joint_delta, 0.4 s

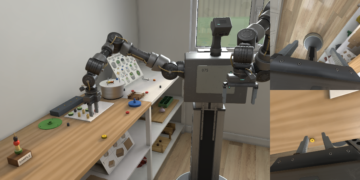R joints 6 119 -34 98 -60 25 20, 284 -695 131, 0 0 -100, -96 27 0, 45. L joints 154 -1 -138 105 -26 52 -162, 454 56 300, 0 0 -100, 0 -100 0, 110. Torso joints 726. Base. Camera 1528 -206 743, -92 -18 -34, -17 98 -4

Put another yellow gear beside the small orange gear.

R416431640550462417777500
